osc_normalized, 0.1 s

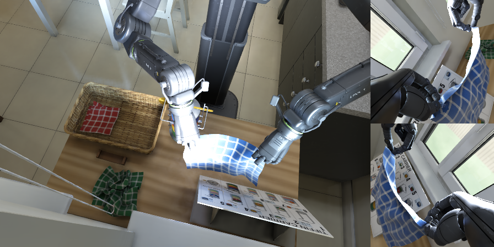R 572 -39 378, 3 2 -100, 86 50 4, 0, tips 13 36 102, 20 48 104, 5 48 104, -8 36 47, -19 35 43. L 571 166 378, 3 -1 -100, -87 50 -3, 0, tips 13 -37 102, 20 -47 104, 5 -47 104, -9 -36 47, -18 -35 43. Base. Camera 840 -24 1069, -42 -5 -91, -22 97 4

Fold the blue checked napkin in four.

[0.002, -0.002, -0.001, 0.000, 0.000, 0.000, 1.00, 0.000, 0.000, 0.000, 0.000, 0.000, 0.000, 0.000, 0.000, 0.000, 0.000, 0.000, 0.000, 0.000, 0.000, 0.000, 0.002, -0.002, -0.001, 0.000, 0.000, 0.000, 1.00, 0.000, 0.000, 0.000, 0.000, 0.000, 0.000, 0.000, 0.000, 0.000, 0.000, 0.000, 0.000, 0.000, 0.000, 0.000, 0.002, 0.138, 0.000]
